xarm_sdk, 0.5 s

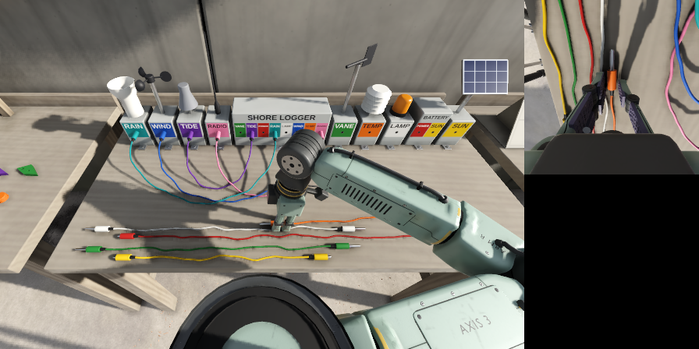R 526 -50 23, -1 8 -100, 100 3 0, 22. Base. Head 0 50. Camera 232 0 566, 64 0 -77, 0 -100 0
arm.set_servo_cartesian([525.6, -49.7, 22.7, -179.8, -4.8, 91.5])
arm.set_gripper_position(154)
base.move(0.0, 0.0, 0.0)
head.move(-0.1, 50.4)

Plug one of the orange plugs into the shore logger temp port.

arm.set_servo_cartesian([526.5, -49.8, 18.4, -180.0, -5.1, 91.5])
arm.set_gripper_position(0)
base.move(-0.1, 0.0, 0.0)
